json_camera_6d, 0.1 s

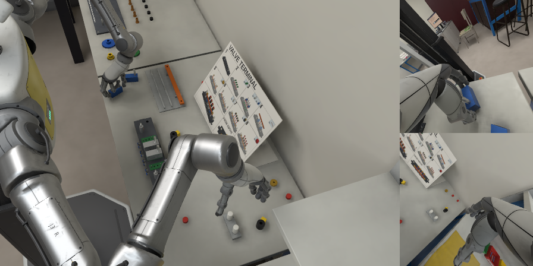R 94 169 938, -10 81 58, 83 -26 50, 104, tips 9 -10 133, 25 112 135, 6 113 135, -11 113 131. L -364 -191 1617, -2 59 80, 73 -54 42, 67, tips 12 -9 134, 26 -92 136, 7 -93 135, -11 -44 71. Base. Camera 1221, 2 -60 -80
{"right": {"position": [0.094, 0.169, 0.938], "rotation": [-0.550, -0.535, 0.642, 0.829, -0.255, 0.497], "gripper": 0.104, "thumb": [0.009, -0.010, 0.133], "index": [0.025, 0.112, 0.135], "middle": [0.006, 0.113, 0.135], "ring": [-0.011, 0.113, 0.131]}, "left": {"position": [-0.364, -0.191, 1.617], "rotation": [-0.684, -0.594, 0.424, 0.729, -0.542, 0.418], "gripper": 0.067, "thumb": [0.012, -0.009, 0.134], "index": [0.026, -0.092, 0.136], "middle": [0.007, -0.093, 0.135], "ring": [-0.011, -0.044, 0.071]}, "base": [0.000, 0.000, 0.000]}

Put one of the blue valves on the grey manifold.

{"right": {"position": [0.094, 0.169, 0.939], "rotation": [-0.550, -0.536, 0.641, 0.829, -0.255, 0.498], "gripper": 0.104, "thumb": [0.009, -0.010, 0.133], "index": [0.025, 0.112, 0.135], "middle": [0.007, 0.113, 0.135], "ring": [-0.011, 0.113, 0.131]}, "left": {"position": [-0.364, -0.192, 1.617], "rotation": [-0.684, -0.594, 0.424, 0.729, -0.543, 0.416], "gripper": 0.062, "thumb": [0.013, -0.013, 0.134], "index": [0.026, -0.089, 0.136], "middle": [0.007, -0.090, 0.135], "ring": [-0.011, -0.044, 0.071]}, "base": [0.000, 0.000, 0.000]}
